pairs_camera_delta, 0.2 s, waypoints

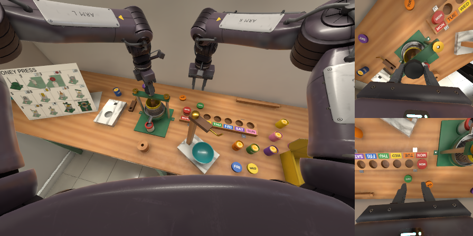R 109 -162 621, 0 54 84, -99 -14 9, 39. L -138 -144 588, 0 54 84, 52 72 -47, 51. Base. Camera 656, 0 -54 -84

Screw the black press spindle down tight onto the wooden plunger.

R: position x=+0 y=+0 z=+0 rotation rx=+0.0 ry=+0.1 rz=+0.0 | L: position x=-1 y=+0 z=-1 rotation rx=-0.1 ry=+13.8 rz=+21.4 grip=-10 | base forward=+0 left=+0 turn_left=+0.0
